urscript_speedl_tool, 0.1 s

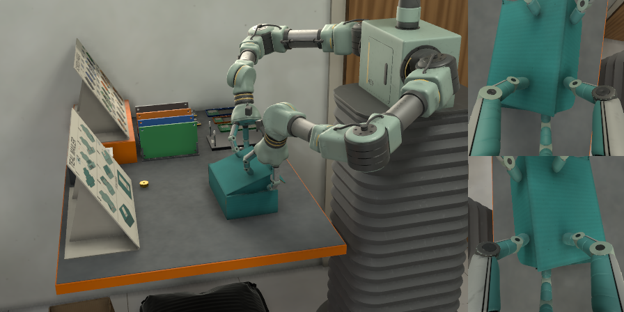R 25 778 1779, 8 87 -49, -91 27 33, 64, tips 0 -39 147, 34 18 146, -36 21 147. L 65 778 1625, -17 87 46, 64 -26 72, 66, tips 0 41 147, 34 -20 146, -37 -22 147. Base. Camera 887, -1 40 91, 100 3 0

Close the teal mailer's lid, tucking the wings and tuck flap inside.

speedl(in_tool([0.028, -0.026, -0.051, 0.41, -0.08, -0.81]), a=5) # right
rq_move(134) # right
set_thumb([0.000, -0.013, 0.001]) # right
set_index([0.014, 0.006, 0.000]) # right
set_middle([-0.015, 0.006, 0.001]) # right
speedl(in_tool([0.024, 0.024, -0.049, -0.40, -0.13, 0.83]), a=5) # left
rq_move(130) # left
set_thumb([0.000, 0.015, 0.000]) # left
set_index([0.014, -0.007, 0.000]) # left
set_middle([-0.017, -0.006, 0.001]) # left
set_base([0.000, 0.000, 0.00])
